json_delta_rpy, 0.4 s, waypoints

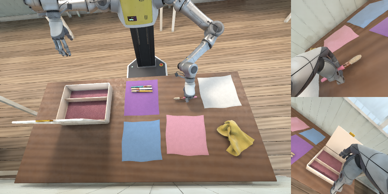R 497 -383 415, 0 0 -100, 100 0 0, 104, tips 9 -10 133, 25 112 135, 7 113 135, -11 113 131. L 683 321 19, 0 0 -100, -100 -4 0, 1, tips 18 -39 122, 19 -65 123, 7 -47 70, -11 -45 62. Base. Camera 1143 103 999, -44 -7 -89, 1 100 -9

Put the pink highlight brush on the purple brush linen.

{"right": {"position": {"x": -0.1, "y": 0.2, "z": 0.1}, "rotation": {"roll": 0.0, "pitch": -0.1, "yaw": 0.0}}, "left": {"position": {"x": -0.1, "y": -4.3, "z": 17.2}, "rotation": {"roll": 0.0, "pitch": 0.1, "yaw": 0.0}, "thumb": {"thumb_x": 0.8, "thumb_y": -4.3, "thumb_z": -2.1}, "index": {"index_x": 1.0, "index_y": 4.6, "index_z": -2.2}, "middle": {"middle_x": 0.0, "middle_y": -1.0, "middle_z": -0.6}, "ring": {"ring_x": 0.0, "ring_y": -0.8, "ring_z": -0.4}}, "base": {"forward": 0.1, "left": 0.3, "turn_left": 0.0}}
